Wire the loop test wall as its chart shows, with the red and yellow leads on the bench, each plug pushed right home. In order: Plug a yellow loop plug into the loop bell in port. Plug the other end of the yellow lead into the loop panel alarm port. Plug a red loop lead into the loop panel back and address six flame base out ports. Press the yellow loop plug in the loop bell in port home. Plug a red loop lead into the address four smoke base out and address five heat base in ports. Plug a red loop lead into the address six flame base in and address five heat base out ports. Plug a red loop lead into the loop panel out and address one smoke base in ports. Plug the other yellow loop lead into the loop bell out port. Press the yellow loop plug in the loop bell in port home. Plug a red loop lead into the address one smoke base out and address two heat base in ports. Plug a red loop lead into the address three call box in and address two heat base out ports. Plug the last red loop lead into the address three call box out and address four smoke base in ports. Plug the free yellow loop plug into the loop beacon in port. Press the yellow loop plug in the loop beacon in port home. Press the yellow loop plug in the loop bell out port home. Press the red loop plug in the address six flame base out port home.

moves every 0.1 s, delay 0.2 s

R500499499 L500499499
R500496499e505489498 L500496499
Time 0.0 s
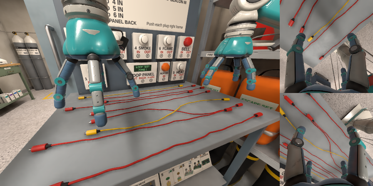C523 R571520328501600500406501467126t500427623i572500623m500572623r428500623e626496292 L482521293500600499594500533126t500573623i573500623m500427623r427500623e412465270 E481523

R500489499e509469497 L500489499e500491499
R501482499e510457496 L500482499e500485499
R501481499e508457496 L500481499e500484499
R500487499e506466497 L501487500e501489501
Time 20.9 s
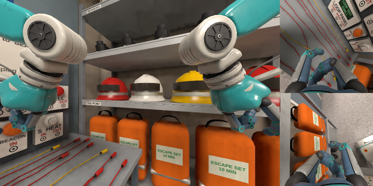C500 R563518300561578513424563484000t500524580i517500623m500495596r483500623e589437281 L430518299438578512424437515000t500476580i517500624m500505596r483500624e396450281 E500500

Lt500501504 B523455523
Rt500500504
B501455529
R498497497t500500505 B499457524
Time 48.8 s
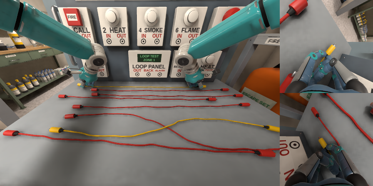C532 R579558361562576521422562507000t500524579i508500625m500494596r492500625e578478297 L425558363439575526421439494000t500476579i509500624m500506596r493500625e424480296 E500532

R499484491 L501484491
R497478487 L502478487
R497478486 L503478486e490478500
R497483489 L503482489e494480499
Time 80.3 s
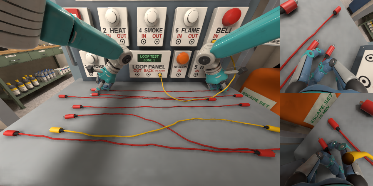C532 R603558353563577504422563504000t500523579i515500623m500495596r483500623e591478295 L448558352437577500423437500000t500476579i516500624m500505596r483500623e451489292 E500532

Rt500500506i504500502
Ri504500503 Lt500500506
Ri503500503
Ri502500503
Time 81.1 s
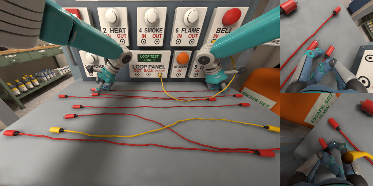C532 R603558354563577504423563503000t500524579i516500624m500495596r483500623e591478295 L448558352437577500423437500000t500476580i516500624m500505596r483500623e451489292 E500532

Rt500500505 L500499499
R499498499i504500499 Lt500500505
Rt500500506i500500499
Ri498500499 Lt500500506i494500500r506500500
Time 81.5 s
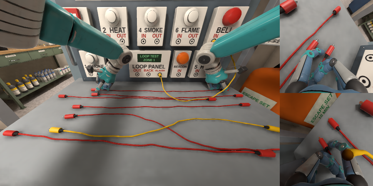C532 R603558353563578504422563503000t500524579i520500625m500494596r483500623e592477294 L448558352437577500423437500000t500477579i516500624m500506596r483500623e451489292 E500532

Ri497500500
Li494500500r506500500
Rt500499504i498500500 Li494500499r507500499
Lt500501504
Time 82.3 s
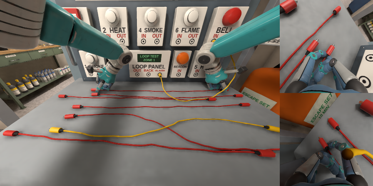C532 R602558353563578504422563504000t500523579i517500623m500494596r483500623e591477294 L448558352437577500423437500000t500477579i509500624m500505596r491500624e451489292 E500532

Rt500500506 Li490500496r510500496
Li489500494r511500494
Lr510500494
hold
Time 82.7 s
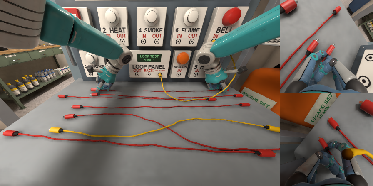C532 R602558353563578504422563504000t500524580i517500623m500494596r483500623e591477294 L448558352437577500423437500000t500476579i508500625m500506596r492500625e451489292 E500532

Rt500499504i494500500r506500500
hold
Ri494500500r506500500
Ri493500499r507500499
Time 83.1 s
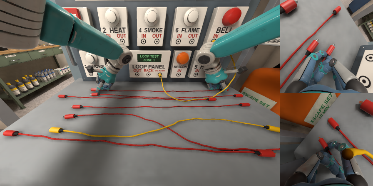C532 R602558353563578504422563504000t500523579i513500624m500495596r487500624e591477294 L448558352437577500423437500000t500476579i508500624m500505596r492500624e451489292 E500532

Rt500500505
hold
Rt500500506i496500500r504500500
Ri494500499r506500499
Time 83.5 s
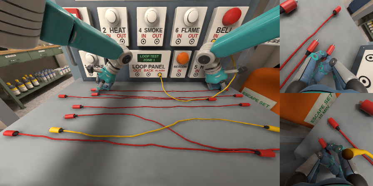C532 R602558353563578504422563504000t500524579i509500624m500494596r491500624e591477294 L448558352437577500423437500000t500476579i508500624m500505596r492500624e451489292 E500532

Ri492500497r507500498
Ri491500495r508500496
Rt500499504r509500495
Ri493500496r508500496
hold
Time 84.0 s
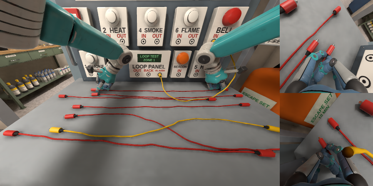C532 R602558353563578504422563504000t500524580i508500624m500495596r492500624e591477294 L448558352437577500423437500000t500476579i508500624m500505596r492500624e451489292 E500532

L500498499
R500496496 L500495496
R499492492 L501491493
R498485484 L501485486501501500500e475470511
R496481476500498499500 L502482478501502499500e471462511
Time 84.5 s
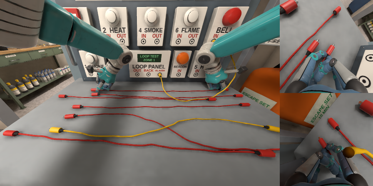C532 R602557352563578504422563503000t500523579i508500624m500494596r492500624e593475294 L448557351437577500423437500000t500476579i508500624m500505596r492500624e447486294 E500532

R494481469499496499500e519470493 L501481470500504499500
R492483463499494499500 L501482465500506498500
R490483456498492498500 L501483459501508498500
R488483448497490498500 L501483452502511498500
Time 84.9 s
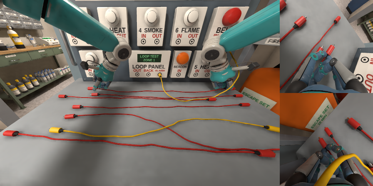C532 R600550342563577506423564500000t500523579i508500624m500494596r492500624e601463291 L449550341437578504422437503000t500476579i508500624m500505596r492500624e434470297 E500532

R485484444497488498500 L502483447502513498500
R483483445497486497500e508479492 L505483448502515497500e483472495
R479482454496484496500 L510484458502517497500e494477496
R474481469496482496500 L518484472503520497500e502482497
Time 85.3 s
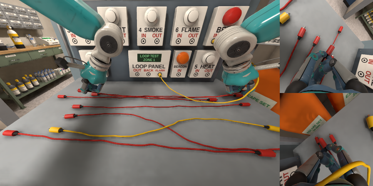C532 R595543320564575514426566485000t500523579i508500624m500494596r492500624e608454286 L450543322442579517422439514000t500476579i508500624m500505596r492500624e423456296 E500532

R468481485495480496500 L527484487503523496500e508484497
R463479498495478495500 L535484499504525496500
R460477505496476495500 L540484506504527496500
R458476510496475495500 L541485510505527495500
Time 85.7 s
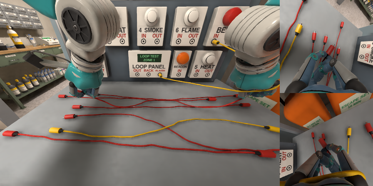C532 R581534311563573528440568458000t500523579i508500624m500494596r492500624e601447288 L461536313457581540428443539000t500476579i508500624m500505596r492500624e426449294 E500532

R460477514496474495500 L542488512505528495500
R464476518496475495500 L543494513505528495500
R470475521496476496500 L546500514505528495500
R477474525495476496500e494480494 L548505514505527495500
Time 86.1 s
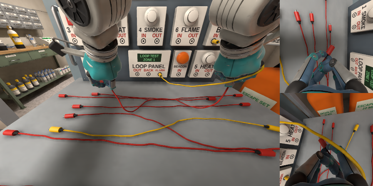C532 R566525317555571543461568438000t500523579i508500624m500494596r492500624e591440290 L477532319480580556442444559000t500476579i508500624m500505596r492500624e430446294 E500532

R484473529495476495500 L548510516505527495500
R489472533495476495500 L546513518505526495500
R493473534495477495500 L539514524504522496500
R497475534496479496500 L530513531503517497500
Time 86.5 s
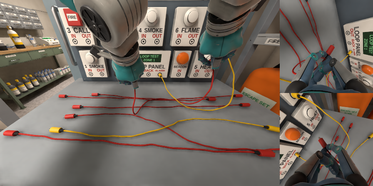C532 R556515329543571556491565424000t500523579i508500624m500494596r492500624e591433286 L499536326510576564465442574000t500476579i508500624m500505596r492500624e435453296 E500532

R502479534497483497500 L520511539502511498500e509514501
R508486534498488498500 L510510544501506499500
R510491532498493499500e505502500 L503509544
R509495528 L500507539
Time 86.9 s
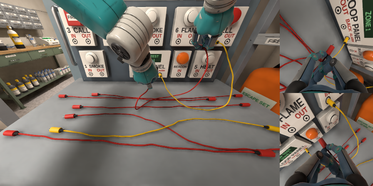C532 R555505344530573562516560422000t500523579i508500624m500494596r492500624e596430283 L511541340527573563480441578000t500476579i508500624m500505596r492500624e440458296 E500532

R506498521 L500506529
R504500514 L500504518
R501498508501500500500 L500500509
hold
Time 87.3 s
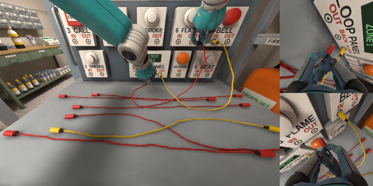C532 R559505355528573562519559422000t500523579i508500624m500494596r492500624e596433284 L511545355528573562480441578000t500476579i508500624m500505596r492500624e443464296 E500532

hold
L500499499
hold
hold
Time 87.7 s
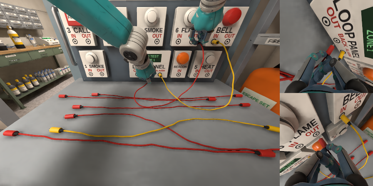C532 R559505357528573563519560422000t500523579i508500624m500494596r492500624e596433285 L511546357527573562480441578000t500476579i508500624m500505596r492500624e443464296 E500532

hold
R500498502499500500500 L501498502502499500500
R499498506 L501498506503498500500
R499498508499500500500 L500499508503497499500
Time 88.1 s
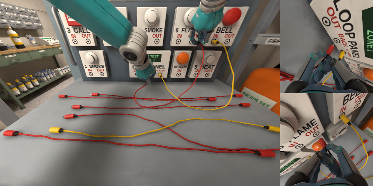C532 R559505357528573562519559422000t500523579i508500624m500494596r492500624e595433285 L511546357527573563480440577000t500476579i508500624m500505596r492500624e444465296 E500532

R499498507499501500500 L500499508503498500500
R500498506 L500498506
R500498504 L500498505
R500498503
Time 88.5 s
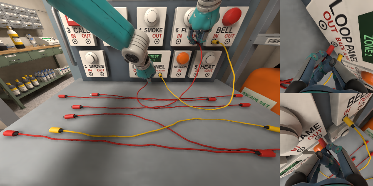C532 R559505361528574561519558421000t500523579i508500624m500494596r492500624e594434286 L511546361526570566478437575000t500476579i508500624m500505596r492500624e445467296 E500532

hold
hold
hold
hold
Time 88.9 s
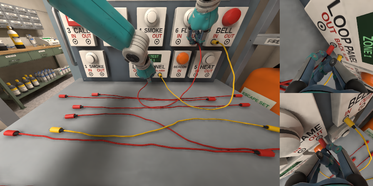C532 R558505361528574561519558421000t500523579i508500624m500494596r492500624e593435287 L511546361526570566478437575000t500476579i508500624m500505596r492500624e445467296 E500532

R501498503 L499497503
R501498506 L499497505
R501499509 L499497509
R501499511t500500505i498500498r501500498 L499499511i498500498r502500498
R501499510i497500497 L499499510i497500497r504500497
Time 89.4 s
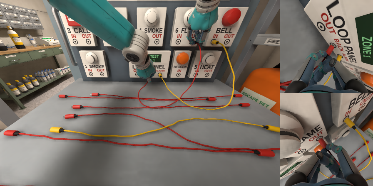C532 R558505362528574561519558421000t500523579i508500624m500494596r492500624e593435287 L511545362526570566478437575000t500476579i508500624m500505596r492500624e446467296 E500532

Rt500500506i496500497 L499499508t500500506i496500497r505500497
R501499503i493500496r503500498 L499499504i494500496r506500496
R501499501i492500497r504500498 L499498501i492500497r507500497
Rt500500505i491500497r506500498 L499498500i491500497r508500497
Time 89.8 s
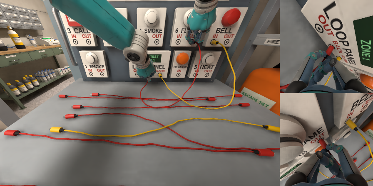C532 R558504364528574561519558421000t500524580i509500623m500495596r491500623e593436288 L512545364526570566478437575000t500476579i509500623m500505596r492500623e446468296 E500532

hold
R500499501
hold
hold
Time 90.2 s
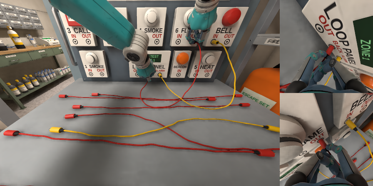C532 R559504363528574561519558421000t500524580i508500624m500495596r491500624e593435287 L511545363526570566478437575000t500476580i508500624m500505596r492500624e446467296 E500532

Lt500501504i506500500m500506490r494500500
Lt500501505
Li506500500r494500500
Li507500500m500506491r493500500
Li504500500r496500500
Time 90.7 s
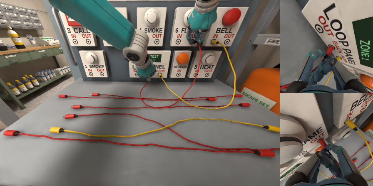C532 R559504363528574561519558421000t500524579i508500624m500495596r491500624e593435287 L511545364525570567478437575000t500476579i513500624m500505596r487500624e446467296 E500532

Li502500500
Lt500500504
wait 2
Ri506500500r494500500
Li500500499
Ri506500500 Lt500500505
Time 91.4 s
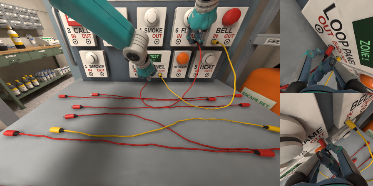C532 R559504363528574561519558421000t500524580i508500624m500495596r491500624e593435287 L511545363526570567478437575000t500476579i516500624m500505596r483500624e446467296 E500532

Ri506500500r494500500 Lt500500506
Ri507500500r494500500
Ri504500500r497500500
Rt500499504i501500500r499500500
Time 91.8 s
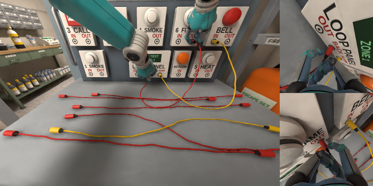C532 R559505364528574561519558421000t500524579i514500623m500495596r485500623e593435287 L511545363526570566478437575000t500476580i516500623m500505596r483500624e446467296 E500532

Rr501500500 Lt500501504
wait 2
R499496495t500500505 L499496496
R498494490 L498494491
R497493481t500500506 L497490483t500500505m500506490
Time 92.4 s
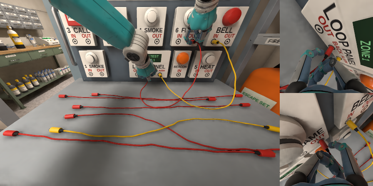C532 R559505363528574561519558421000t500523579i516500623m500494596r483500623e593435287 L511545363525570566478437575000t500477579i516500623m500505596r483500624e446467296 E500532

R497493471i501500500e506487491 L497486475
R498497460500500499500e508485488 L497480465m500506490
R500501453500500498500e510487488 L497476456
R509503457500500495500t500499504 L497474450499499500500t500500506
